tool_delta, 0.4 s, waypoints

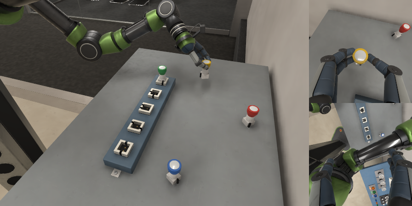R -225 -50 392, 10 99 3, 85 -7 -52, 126, tips 0 -75 146, 12 74 147, -12 74 147. L 186 401 677, 68 72 -12, -18 1 -98, 25, tips 0 22 144, 12 -21 147, -12 -20 146. Base. Camera 1376, -2 66 75, 100 3 0

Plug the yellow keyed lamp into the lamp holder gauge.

R500500500500500500500 L457553437540499457485t500470485i500527488m500525489 B500500500
